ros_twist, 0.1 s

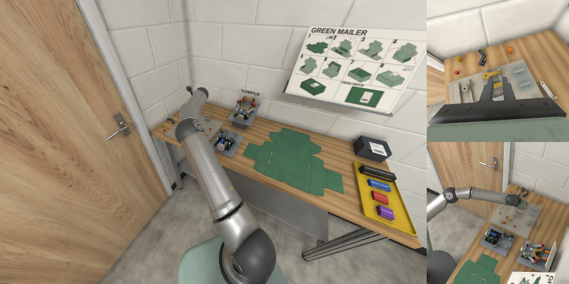R 851 -19 110, 60 28 -75, 44 -90 2, 19. Base. Head -21 44. Camera 9 121 626, 67 -26 -69, -36 -93 0

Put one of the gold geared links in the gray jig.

twist: {linear: {x: 0.148, y: 0.062, z: -0.135}, angular: {x: 0.09, y: -0.21, z: -0.06}}
gripper: {position: 0.019}
cmd_vel: {linear: {x: 0.000, y: 0.000}, angular: {z: 0.00}}
head: {pan: 0.00, tilt: 0.00}
